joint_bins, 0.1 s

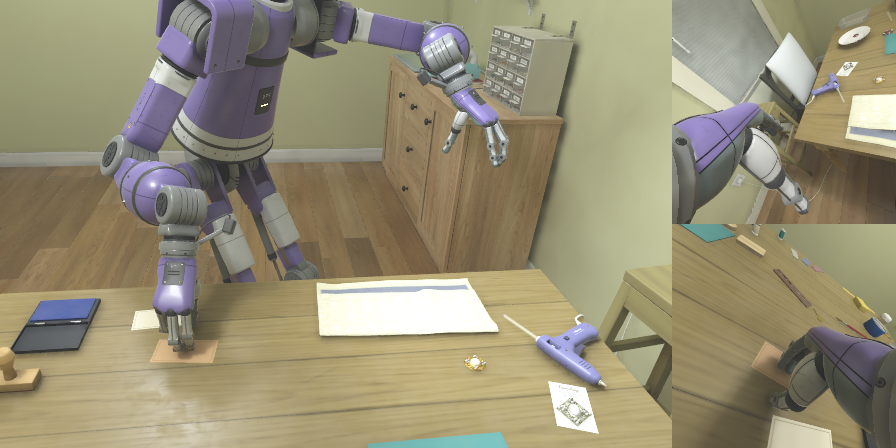R joints 4 29 25 107 13 -73 42, 336 -494 17, -4 6 -100, 61 -79 -8, 37, tips 14 21 124, 24 72 126, 7 73 126, -10 40 66. L joints 102 43 -81 109 48 -79 68, 553 119 234, 0 0 -100, -100 0 0, 96, tips 15 12 123, 21 -106 124, 4 -106 125, -13 -107 122. Torso joints 449. Camera 949 -899 612, -53 71 -47, 79 61 3

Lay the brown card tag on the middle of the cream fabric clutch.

132 124 120 133 120 123 132 98 128 128 128 128 128 128 128 128 128 128 128 128 128 128 128 128 128 128 128 255 128 128 128 128 128 128 128 128 128 128 128 128 128
